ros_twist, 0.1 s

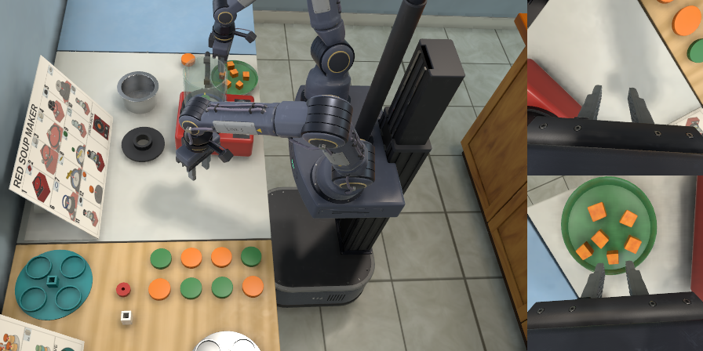R 386 -290 930, 0 0 -100, 23 97 0, 31. L 461 179 1013, 0 0 -100, 71 71 0, 38. Base. Camera 442 945 2168, -11 -54 -83, -99 6 9

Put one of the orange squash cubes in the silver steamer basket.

right_twist: {linear: {x: -0.004, y: -0.006, z: -0.037}, angular: {x: 0.00, y: 0.00, z: 0.00}}
right_gripper: {position: 0.031}
left_twist: {linear: {x: 0.000, y: 0.000, z: 0.000}, angular: {x: 0.00, y: 0.00, z: 0.00}}
left_gripper: {position: 0.038}
cmd_vel: {linear: {x: 0.000, y: 0.000}, angular: {z: 0.00}}
